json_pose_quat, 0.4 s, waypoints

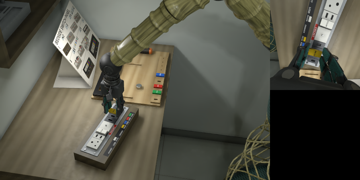R 764 -323 891, -1 0 -100, 72 -69 0, 41. Base. Camera 1052 650 1868, -28 -70 -65, -93 36 0
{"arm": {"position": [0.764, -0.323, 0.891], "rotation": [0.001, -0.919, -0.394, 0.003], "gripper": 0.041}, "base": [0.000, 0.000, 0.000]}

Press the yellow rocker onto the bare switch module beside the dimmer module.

{"arm": {"position": [0.784, -0.317, 0.886], "rotation": [0.000, -0.923, -0.385, -0.002], "gripper": 0.031}}
